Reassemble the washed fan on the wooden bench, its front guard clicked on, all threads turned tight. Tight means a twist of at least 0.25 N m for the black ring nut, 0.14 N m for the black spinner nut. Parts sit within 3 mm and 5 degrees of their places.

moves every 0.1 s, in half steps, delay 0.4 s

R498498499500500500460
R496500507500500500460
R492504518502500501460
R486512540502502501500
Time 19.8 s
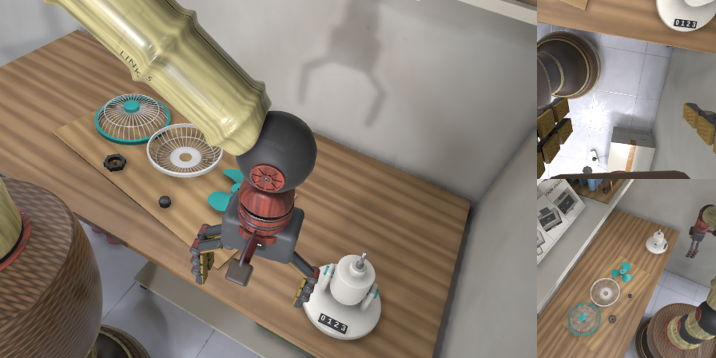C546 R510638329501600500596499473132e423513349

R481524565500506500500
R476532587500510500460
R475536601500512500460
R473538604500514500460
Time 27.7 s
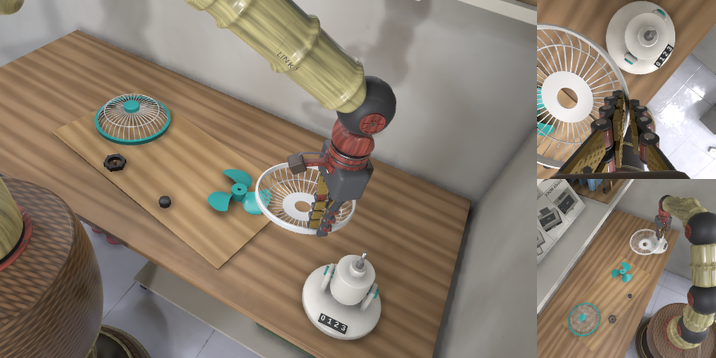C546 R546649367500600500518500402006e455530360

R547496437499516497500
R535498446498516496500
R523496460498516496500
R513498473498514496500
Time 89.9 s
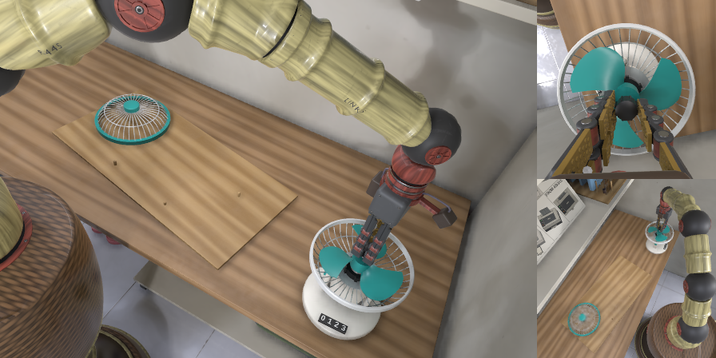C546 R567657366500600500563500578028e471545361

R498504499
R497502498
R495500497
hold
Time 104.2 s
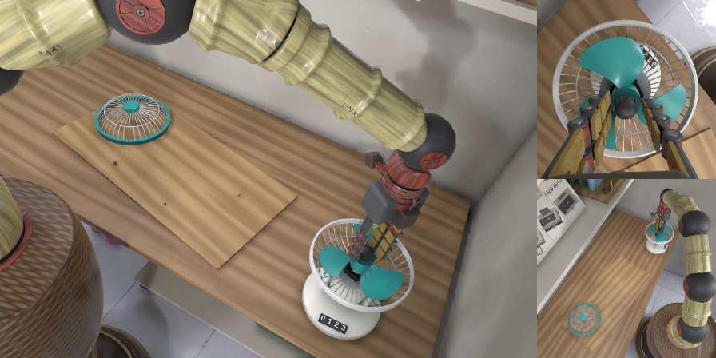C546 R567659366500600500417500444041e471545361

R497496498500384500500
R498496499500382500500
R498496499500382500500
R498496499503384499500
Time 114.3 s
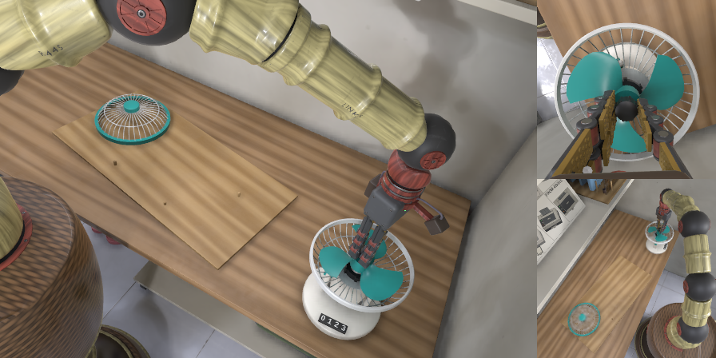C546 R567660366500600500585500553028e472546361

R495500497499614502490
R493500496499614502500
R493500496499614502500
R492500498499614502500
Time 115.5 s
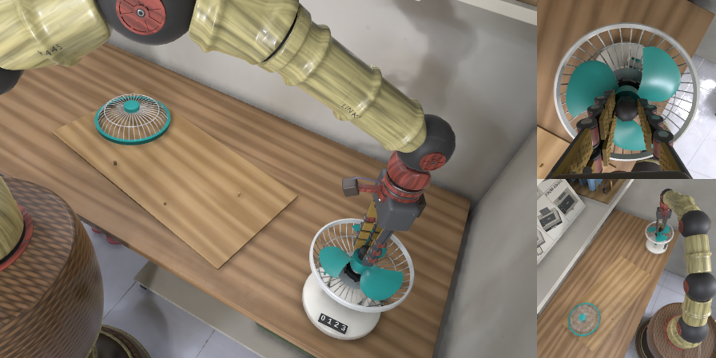C546 R568660365501600500477500403027e471545361

R492500502499614502500
R494500503501614503500
R494500503501614503500
R495500502501614503500
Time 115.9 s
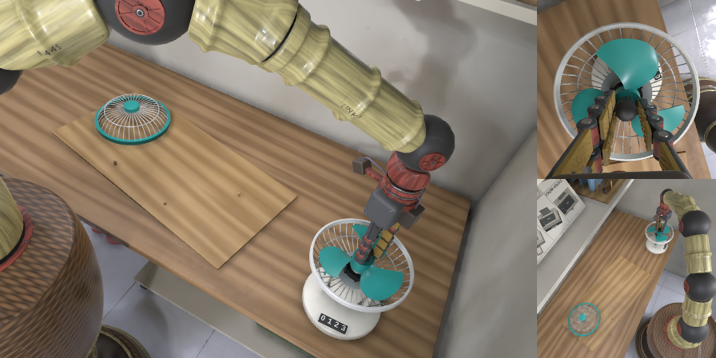C546 R567660365501600500415501448027e471545361

R496500502501614503500
R496500502501614503500
R496498502501614503500
R496498502501610503513
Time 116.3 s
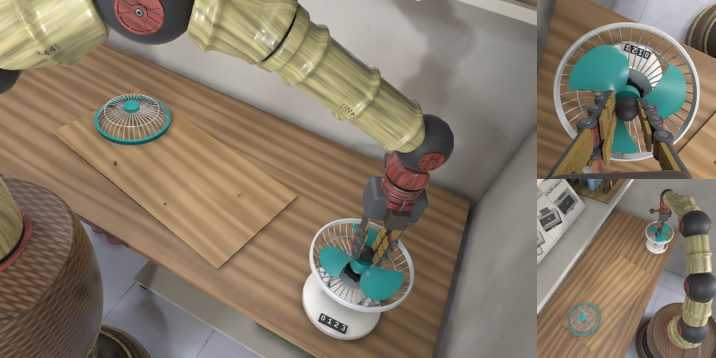C546 R567660365501600500403501523027e471545361

R497498501501588503500
R497496501501560503500
R497496501500532500500
R497496498500512500500
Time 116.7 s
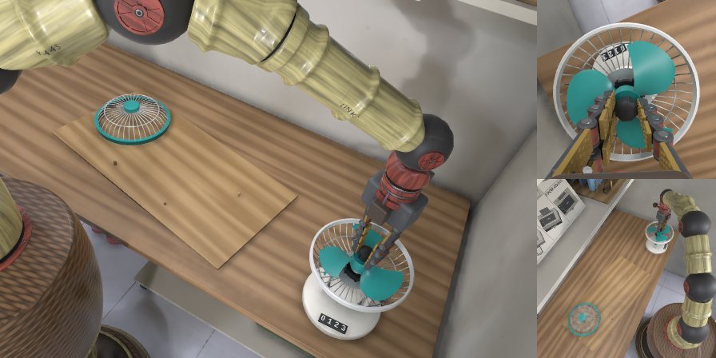C546 R567660365501600500447501585027e471545361

hold
R497496498
hold
hold
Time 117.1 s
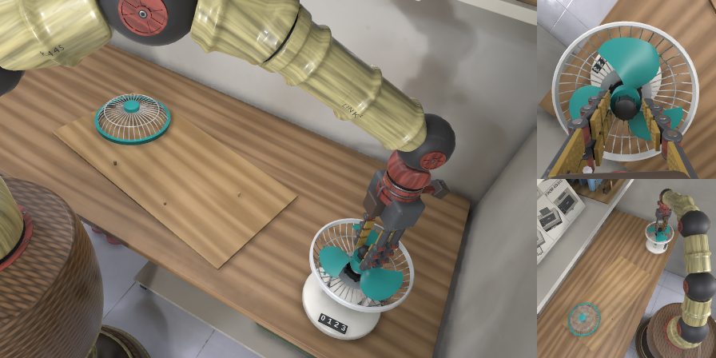C546 R567660366500600500473500596041e471545361

hold
R497496498500454500500
R497496498500410500500
R497496498503384499500
R498496499503382499500
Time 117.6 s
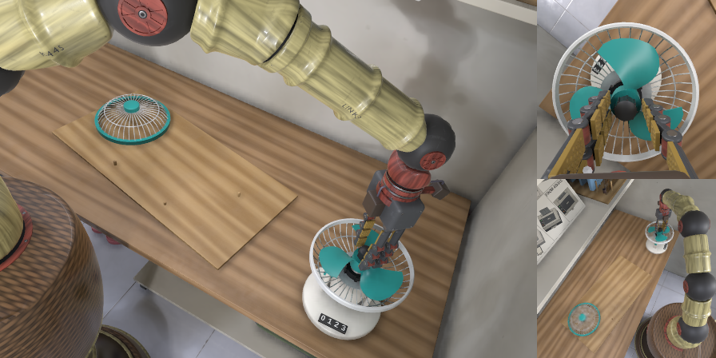C546 R567660366500600500473500596041e472546361

R497496498502382501500
R498496499500382500500
R497496498500382500500
R497496498503382499500
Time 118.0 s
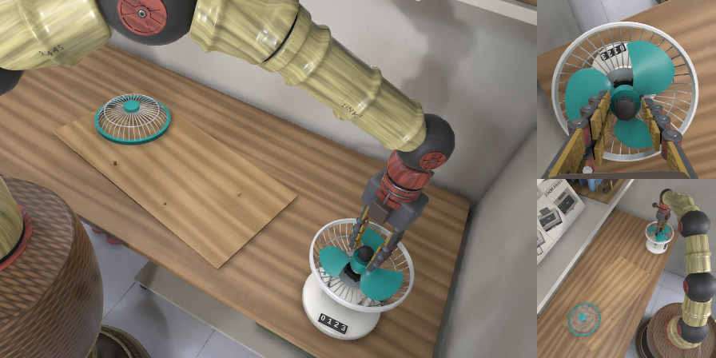C546 R567660366500600500418500557041e472546361

R497496498502382501500
R497496498502384501500
R498496499500384500500
R498496499503382499500
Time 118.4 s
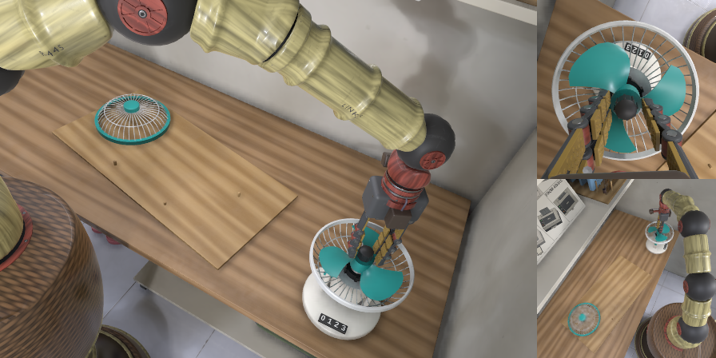C546 R567660366500600500402500479041e471546361

R497496498503382499500
R497496498503382499500
R497496498500382500500
R498496499500382500500
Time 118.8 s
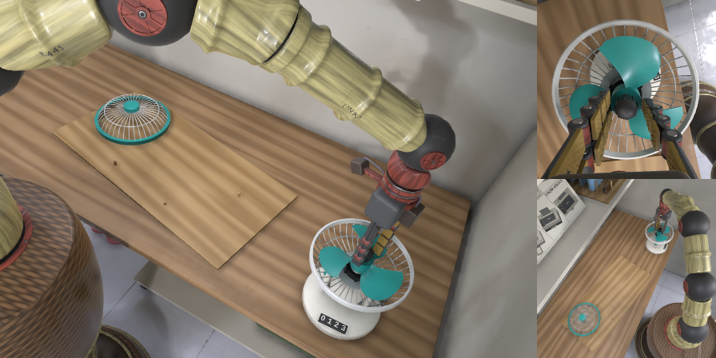C546 R567660366500600500448500415041e472546361

R498496499500382500500
R497496498503382499479
R497496498503382499500
R497496498501390498500
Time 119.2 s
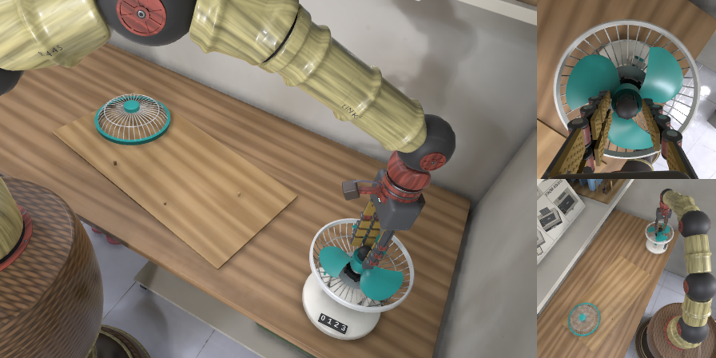C546 R567660366500600500526500404041e472546361

R498496499500428500500
R498496499500470500500
hold
hold
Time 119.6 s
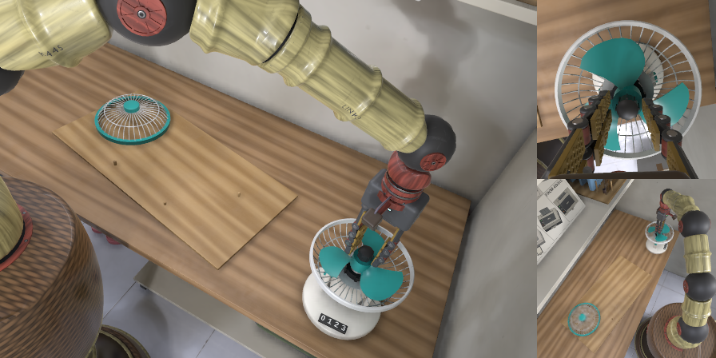C546 R567660366500600500588500452040e472546361

hold
hold
R496498500500544500500
R496500500500590500500
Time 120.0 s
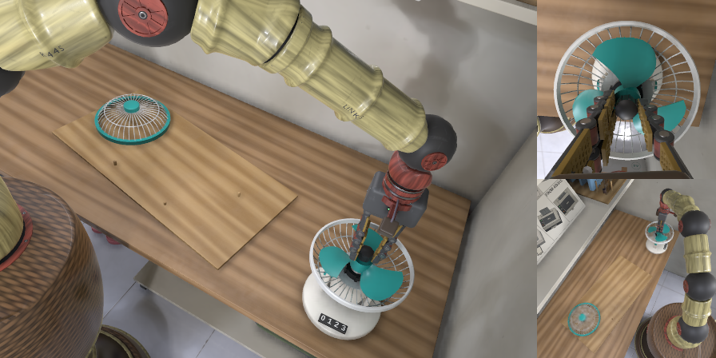C546 R567660366500600500593500464028e472546361

R496500500500616500500
R496500500498616499500
R496500500497616501500
R496500500497618501500
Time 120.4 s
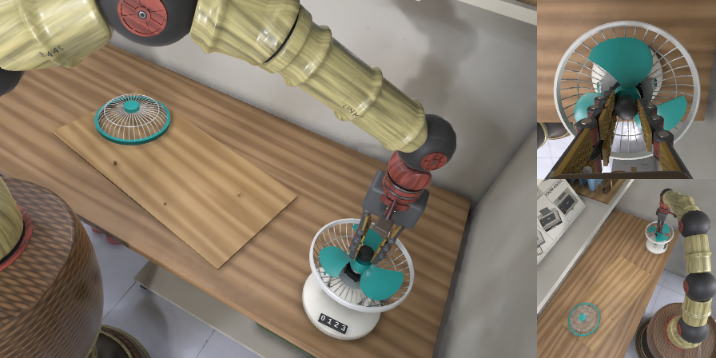C546 R567660366500600500580500439028e472546361

R496500500497618501500
R496500500497618501500
R496500500497618501500
R496500500497618501500
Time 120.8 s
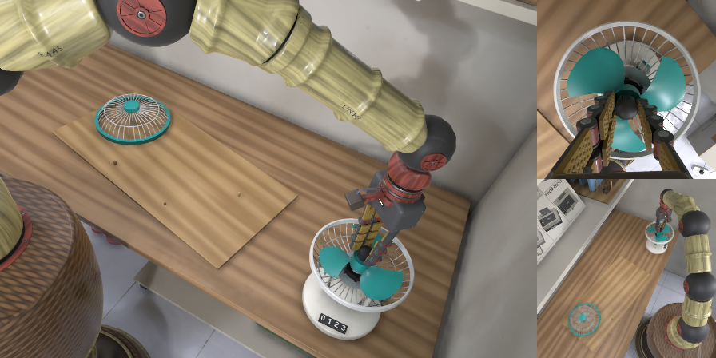C546 R567660366500600500512500401028e472546361

R496500500497618501500
R496500500497618501500
R496500500499618502500
R496500500499618502500
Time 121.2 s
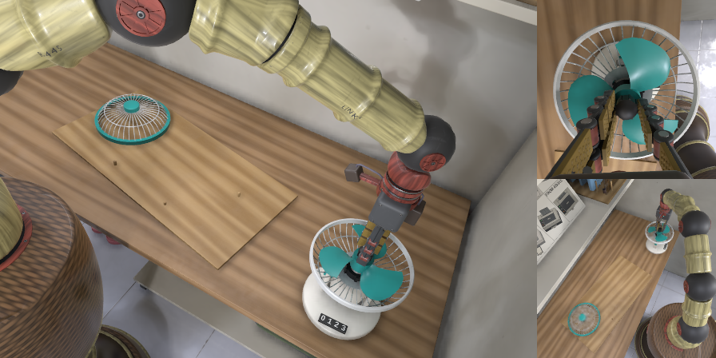C546 R567660366501600501436501423028e471546361

R496500500499618502500
R496500500499614502500
R496502500499602502500
R496502500499584502500
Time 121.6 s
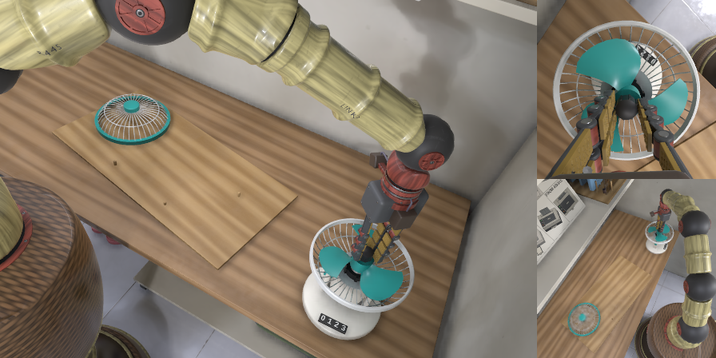C546 R567660366501600500400501493028e471545361

R496504500499564502500
R496504500501546503500
R496504500502526501500
R496504500500512500500
